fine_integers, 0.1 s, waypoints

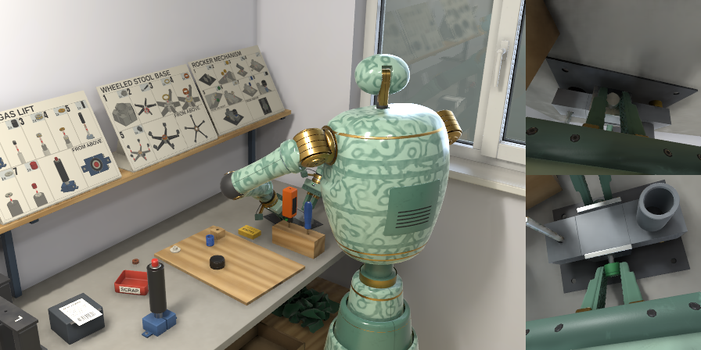R 500 31 33, -13 50 -86, 97 26 0, 20. L 469 141 29, 16 -56 -81, 96 27 1, 19. Base. Camera -1556 1062 1164, 85 -35 -39, -38 -93 0
49966,3074,3306,-16275,-21207,-4554,2037,46946,14066,2937,15788,20625,-4902,1868,0,0,0

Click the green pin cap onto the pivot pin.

49842,3477,3254,-16205,-21111,-4650,956,46837,13922,2874,15759,20635,-4963,939,24,-30,-8
